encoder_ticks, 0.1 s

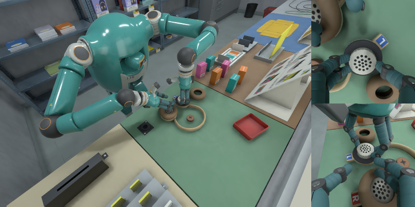R joints 60 62 -38 127 82 -46 76, 436 -24 72, 18 81 -56, 98 -20 3, 40, tips 0 -29 146, 12 28 146, -12 29 146. L joints 101 47 -67 106 -94 93 -145, 463 58 44, 1 -1 -100, -70 72 -1, 43, tips 0 30 144, 12 -31 146, -12 -28 146. Torso joints 403. Base. Camera 775 -363 578, -54 41 -74, 68 73 -10
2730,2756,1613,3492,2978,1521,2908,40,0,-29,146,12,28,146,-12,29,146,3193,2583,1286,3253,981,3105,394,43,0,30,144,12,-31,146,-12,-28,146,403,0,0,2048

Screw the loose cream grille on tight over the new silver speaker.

2728,2745,1599,3470,2990,1512,2898,46,0,-29,145,12,28,147,-12,39,150,3200,2581,1277,3250,989,3097,390,45,0,32,144,12,-32,146,-12,-30,146,403,0,0,2048
